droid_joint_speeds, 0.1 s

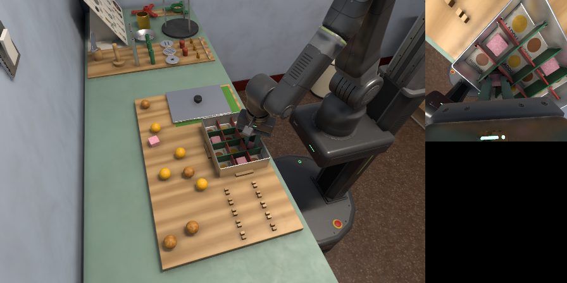R joints -15 31 114 0 35 -37, 412 30 56, 0 0 -100, 80 -61 0, 20. Torso joints 428. Base. Camera 721 536 749, -21 -61 -77, -96 28 3

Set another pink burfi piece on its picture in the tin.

[-0.02, -0.01, 0.02, 0.00, -0.01, -1.25, 0.82, 0.000, 0.000, 0.000, 0.00]
